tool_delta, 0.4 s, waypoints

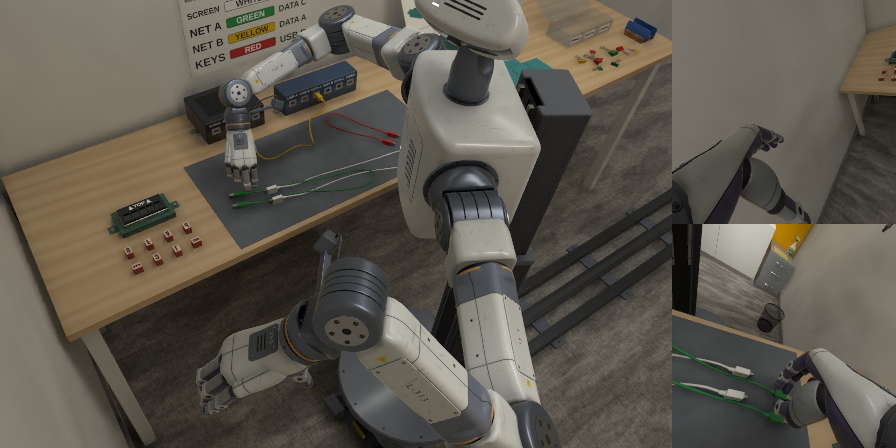R -180 1027 1045, 1 100 0, 16 0 -99, 11, tips 15 34 124, 23 59 125, 6 60 125, -10 40 66, -21 39 60. L -70 668 319, 0 100 0, 100 0 5, 96, tips 15 12 123, 21 -106 124, 4 -106 125, -13 -107 122, -28 -104 102. Base. Camera 1097, 3 75 66, 100 -4 0

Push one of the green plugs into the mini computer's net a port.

R481525520500500491499t500500500i500500499m500500499l500500500 L500500500500500500500 B500500500
